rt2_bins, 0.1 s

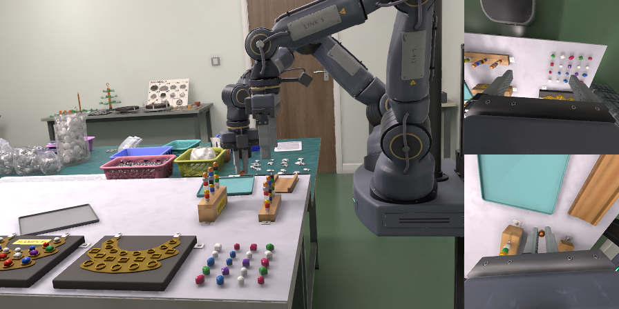R 503 -23 941, 0 0 -100, -91 -41 0, 12. L 363 330 1079, 0 0 -100, 0 100 0, 110. Base. Camera 208 1390 1297, 22 -95 -21, -98 -20 -8

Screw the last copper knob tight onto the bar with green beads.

0 117 133 134 127 128 142 255 128 128 128 128 128 128 0 128 128 128
